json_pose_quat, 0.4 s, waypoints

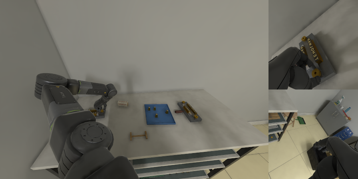R 318 -387 312, 1 0 -100, 100 0 1, 96, tips 15 -12 123, 21 106 124, 4 106 125, -13 107 122, -28 104 102. L 120 653 46, 0 0 -100, 89 -46 0, 8, tips 17 -31 124, 15 -63 125, 6 -44 63, -10 -42 56, -22 -42 51. Base. Head 56 32. Camera 52 74 576, 47 70 -54, 82 -57 -2
{"right": {"position": [0.318, -0.387, 0.312], "rotation": [0.002, 0.706, 0.708, 0.002], "gripper": 0.096, "thumb": [0.015, -0.012, 0.123], "index": [0.021, 0.106, 0.124], "middle": [0.004, 0.106, 0.125], "ring": [-0.013, 0.107, 0.122], "little": [-0.028, 0.104, 0.102]}, "left": {"position": [0.120, 0.653, 0.046], "rotation": [0.001, 0.855, 0.519, -0.001], "gripper": 0.008, "thumb": [0.017, -0.031, 0.124], "index": [0.015, -0.063, 0.125], "middle": [0.006, -0.044, 0.063], "ring": [-0.010, -0.042, 0.056], "little": [-0.022, -0.042, 0.051]}, "base": [0.000, 0.000, 0.000], "head": [0.969, 0.561]}

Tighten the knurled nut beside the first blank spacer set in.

{"right": {"rotation": [-0.001, 0.707, 0.708, 0.000]}, "left": {"position": [0.121, 0.654, 0.047], "rotation": [0.002, 0.923, 0.385, -0.001], "gripper": 0.000, "thumb": [0.019, -0.061, 0.110], "index": [0.021, -0.031, 0.110], "middle": [0.006, -0.045, 0.063], "ring": [-0.010, -0.041, 0.057], "little": [-0.022, -0.041, 0.051]}}
